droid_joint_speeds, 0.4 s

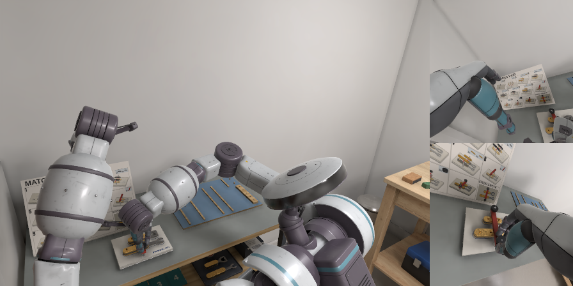R joints 142 -8 -95 91 83 -111 141, 625 269 75, 0 2 -100, 69 -72 -1, 19, tips 20 38 153, 33 76 155, 8 77 154. L joints 144 68 -54 106 82 -96 38, 659 397 449, 24 -8 -97, -97 -4 -24, 119, tips 22 14 152, 30 -130 154, 6 -130 154. Torso joints 273. Base. Camera -163 690 884, 64 -65 -40, -70 -71 3

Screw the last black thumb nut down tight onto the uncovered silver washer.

[0.02, -0.09, -0.05, -0.19, 0.26, -0.11, 0.39, 0.97, 0.000, 0.000, 0.000, 0.000, 0.000, 0.000, 0.000, 0.000, 0.000, 0.00, 0.00, 0.00, 0.00, 0.00, 0.00, 0.00, 0.00, 0.000, 0.000, 0.000, 0.000, 0.000, 0.000, 0.000, 0.000, 0.000, -0.001, 0.000, 0.000, 0.000]
